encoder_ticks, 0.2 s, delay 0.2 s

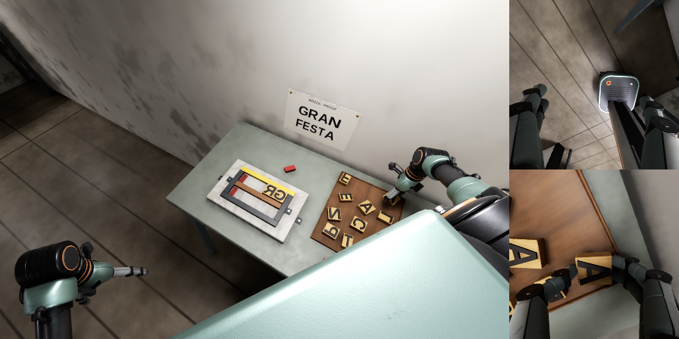R joints -5 55 48 66 -64 43, 286 -696 904, 0 0 -100, 15 -99 0, 45, tips 0 -31 145, 12 31 146, -12 31 146. L joints -8 12 118 13 -109 96, 363 279 1001, 0 0 -100, 0 -100 0, 126, tips 0 75 145, 12 -74 147, -12 -74 147. Torso joints 924. Base. Camera 119 -32 1676, 53 -24 -81, -41 -91 0
1993,2679,2589,2802,1322,2535,45,0,-31,145,12,31,146,-12,31,146,1955,2188,3392,2194,804,3141,126,0,75,145,12,-74,147,-12,-74,147,924,0,0,2048

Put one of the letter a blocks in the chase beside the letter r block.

1855,2781,2784,2892,1319,2669,30,0,-17,142,12,20,144,-12,20,144,1956,2188,3390,2195,805,3141,126,0,75,145,12,-74,147,-12,-74,147,924,0,0,2048
